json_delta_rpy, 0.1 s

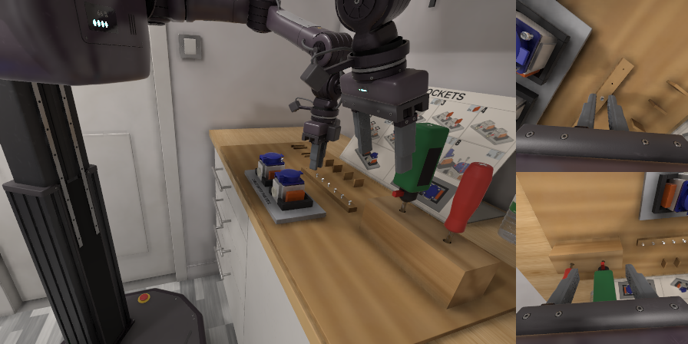R 628 -77 193, 30 16 -94, -49 87 0, 70. L 547 195 58, 0 0 -100, 51 86 0, 17. Base. Camera 512 -476 317, -17 90 -41, 98 21 5

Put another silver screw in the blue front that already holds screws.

{"left": {"position": {"x": -0.1, "y": -0.1, "z": -4.8}}}
